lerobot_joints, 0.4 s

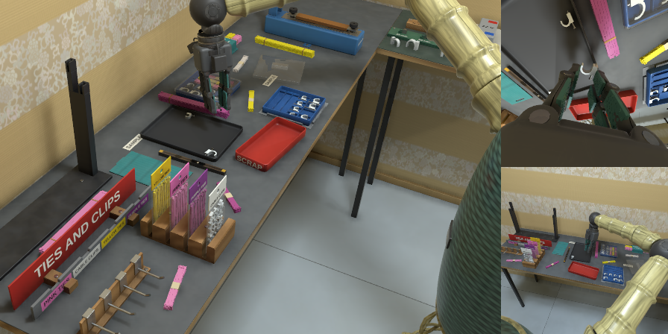R joints 122 40 55 89 -55 -83 -97, 785 -238 78, -17 9 -98, -70 -71 6, 26. Torso joints 433. Base. Camera 343 949 841, 22 -77 -60, -94 -33 8
{"j1.pos": 122.0, "j2.pos": 39.8, "j3.pos": 55.2, "j4.pos": 88.7, "j5.pos": -54.6, "j6.pos": -83.3, "j7.pos": -97.5, "grip.pos": 23, "t1.pos": 432.7, "forward.pos": 0.0, "left.pos": 0.0, "turn_left.pos": 0.0}

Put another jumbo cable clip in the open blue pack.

{"j1.pos": 130.4, "j2.pos": 45.5, "j3.pos": 48.6, "j4.pos": 99.2, "j5.pos": -58.3, "j6.pos": -77.6, "j7.pos": -63.7, "grip.pos": 18, "t1.pos": 432.8, "forward.pos": -0.1, "left.pos": 0.0, "turn_left.pos": 0.0}
